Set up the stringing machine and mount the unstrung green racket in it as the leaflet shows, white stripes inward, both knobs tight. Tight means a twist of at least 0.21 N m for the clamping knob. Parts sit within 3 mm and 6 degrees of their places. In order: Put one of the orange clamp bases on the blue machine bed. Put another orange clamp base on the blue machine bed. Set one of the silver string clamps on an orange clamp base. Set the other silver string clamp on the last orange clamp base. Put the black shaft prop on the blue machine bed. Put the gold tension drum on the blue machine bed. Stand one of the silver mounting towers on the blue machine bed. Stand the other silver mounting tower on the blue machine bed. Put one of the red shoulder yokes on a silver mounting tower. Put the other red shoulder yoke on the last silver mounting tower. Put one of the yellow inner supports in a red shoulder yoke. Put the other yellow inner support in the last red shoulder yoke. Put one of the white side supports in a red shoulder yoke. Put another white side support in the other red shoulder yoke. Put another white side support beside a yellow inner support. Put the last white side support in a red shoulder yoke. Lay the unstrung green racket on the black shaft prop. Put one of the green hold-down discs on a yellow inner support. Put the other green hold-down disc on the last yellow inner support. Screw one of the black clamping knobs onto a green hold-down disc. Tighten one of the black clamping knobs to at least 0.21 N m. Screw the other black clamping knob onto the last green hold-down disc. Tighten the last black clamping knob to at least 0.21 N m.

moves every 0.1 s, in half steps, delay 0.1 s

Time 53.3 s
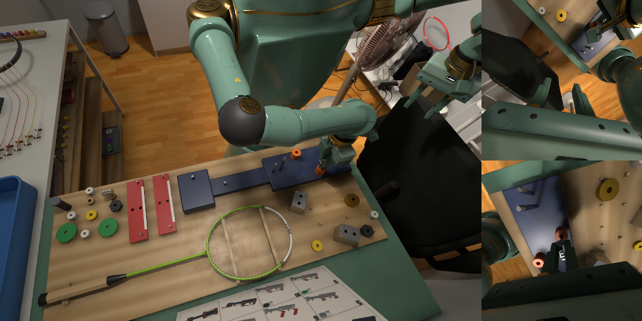C560 R571657341501600499530498405013e504583319 L617608351501600500427501568042e665550404

hold
R502504503
R505504504
R506504503
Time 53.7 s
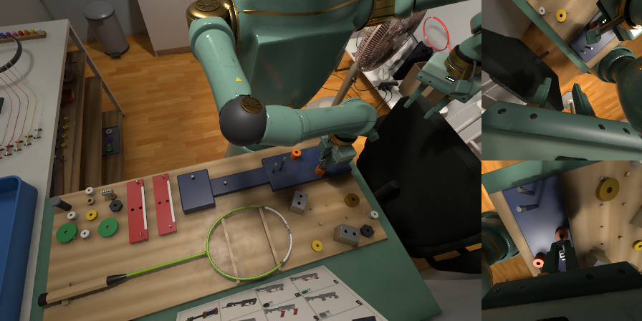C560 R571657341500600498530498405013e505583319 L616608351501600500427501568042e665550404

R505506501
hold
R502504496
R501504495
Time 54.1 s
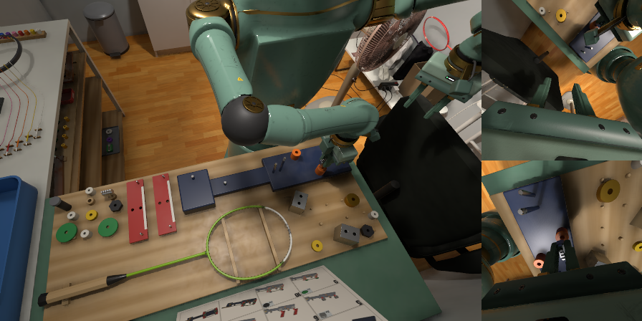C560 R572657342500600499530499405013e505583319 L616608351501600500427501568042e665550404

R501504495
R499504494
hold
R496506493
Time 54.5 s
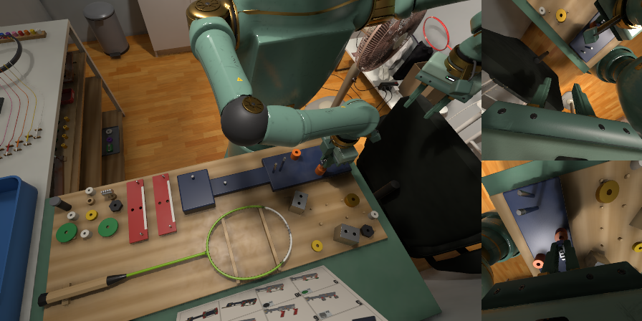C560 R572657341501600499530499405013e505583319 L616608351501600500427501568042e665550404

R495506496
R495504499
R493504500
R493506500
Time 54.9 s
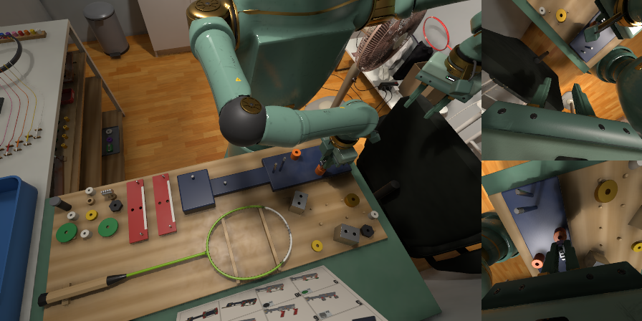C560 R572657340501600499530499405013e504583319 L617608351501600500427501568042e665550404

R494506501
R493506504
hold
R496504505
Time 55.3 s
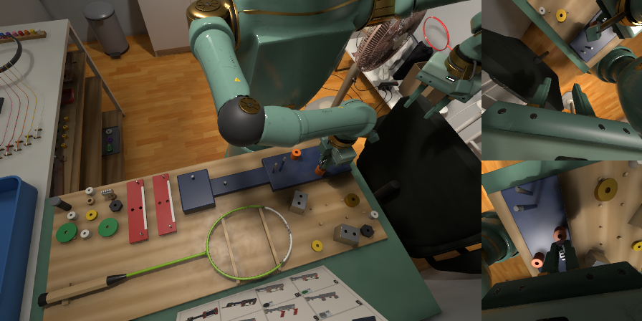C560 R571657340501600499530498405013e503583319 L617608351501600500427501568042e665550404

R497506506
hold
R500504507
R501504506
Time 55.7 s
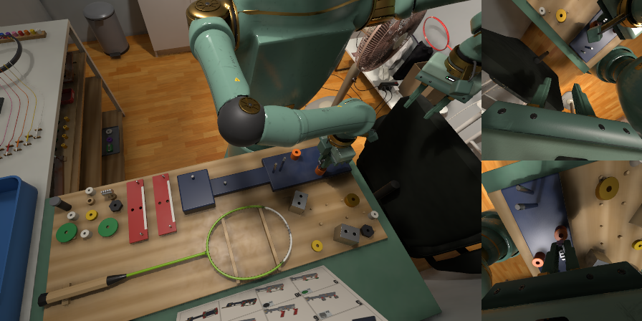C560 R571657341501600498530498405013e504583319 L616608351501600500427501568042e665550404

R501506506
R503506505
R505504504
hold
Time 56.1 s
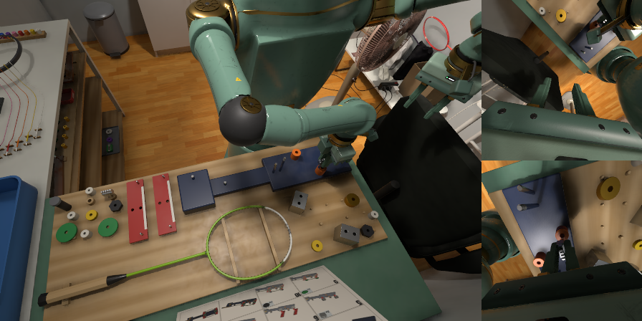C560 R571657342500600498530498405013e505582319 L616608351501600500427501568042e665550404

R505504504
R505504504
R505506501
R503504498
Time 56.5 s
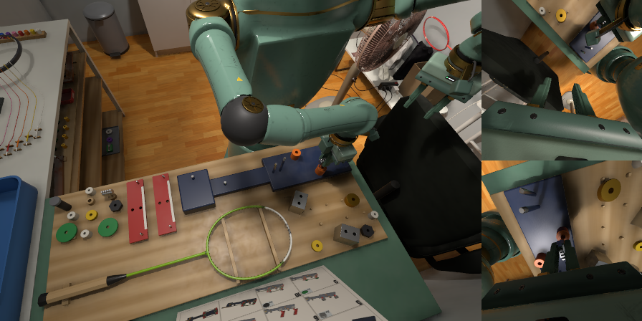C560 R572657342500600499530499405013e505583319 L616608351501600500427501568042e665550404

hold
R503504498
R502506496
R503504494
